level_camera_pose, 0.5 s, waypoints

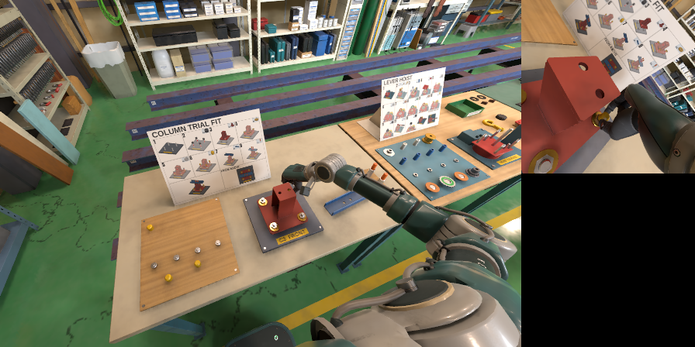R 111 625 460, -1 100 5, -77 -4 64, 4, tips 18 33 124, 16 60 125, 7 45 63, -10 43 56, -22 42 51. Base. Head -20 49. Camera 1558, 0 76 65, 100 0 0
R528656365499600505423496564004t500500500i500500500m500500500r500500500l500500500 B500500500 E500500

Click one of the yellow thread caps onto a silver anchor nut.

R528655365499600504423496564000t502531486i507469484
